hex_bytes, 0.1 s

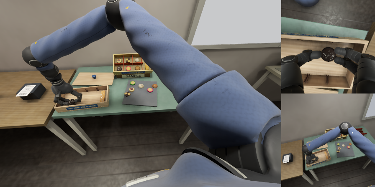R -472 598 488, 0 100 0, -99 0 -16, 35, tips 0 -30 159, 15 26 160, -15 28 160. Base. Camera 631, 0 72 69, 100 0 0

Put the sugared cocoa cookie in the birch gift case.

80180183F800800800DDF800800800800800800800800800800800800
